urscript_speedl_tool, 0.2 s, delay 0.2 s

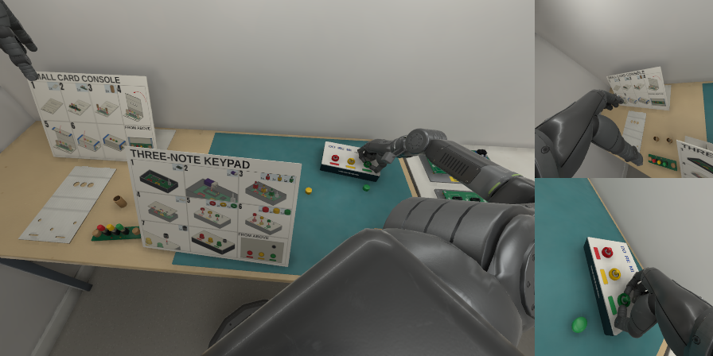R 356 608 519, 1 100 0, -48 0 88, 10, tips 16 29 106, 18 64 107, 6 44 67, -10 40 59, -21 40 54. L -401 176 387, 0 100 0, 57 0 -82, 96, tips 15 12 123, 21 -106 124, 4 -106 125, -13 -107 122, -28 -104 102. Base. Head -35 52. Camera 643, 0 79 61, 100 0 0

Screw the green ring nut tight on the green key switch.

speedl(in_tool([-0.002, -0.005, -0.001, 0.01, -0.01, 1.51]), a=5) # right
rq_move(255) # right
set_thumb([0.000, 0.000, 0.000]) # right
set_index([0.000, 0.000, 0.000]) # right
set_middle([0.000, 0.000, -0.008]) # right
set_ring([0.000, 0.000, 0.000]) # right
set_little([-0.002, 0.005, -0.005]) # right
speedl(in_tool([-0.001, 0.002, -0.001, 0.00, 0.00, 0.00]), a=5) # left
rq_move(0) # left
set_thumb([0.000, 0.000, 0.000]) # left
set_index([0.000, 0.000, 0.000]) # left
set_middle([0.000, 0.000, 0.000]) # left
set_ring([0.000, 0.000, 0.000]) # left
set_little([0.000, 0.000, 0.000]) # left
set_base([0.000, 0.000, 0.00])
set_head([0.00, 0.00])
